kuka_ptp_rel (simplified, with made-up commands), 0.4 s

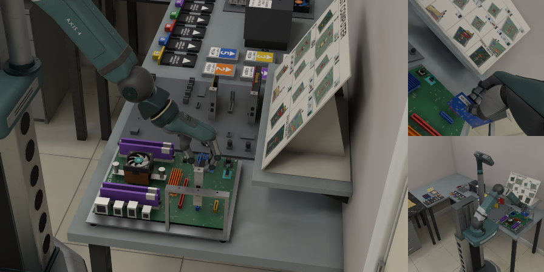R joints -85 39 101 -6 -7, 106 638 137, 9 14 -99, -1 99 14, 8, tips 15 35 124, 24 58 125, 7 58 125. Torso joints 624. Base. Camera 1186 801 1040, -79 -12 -60, -16 99 2

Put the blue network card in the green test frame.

PTP_REL {A1 0.15, A2 3.57, A3 -0.59, A4 -2.87, A5 -0.11}
GRIP(0.0)
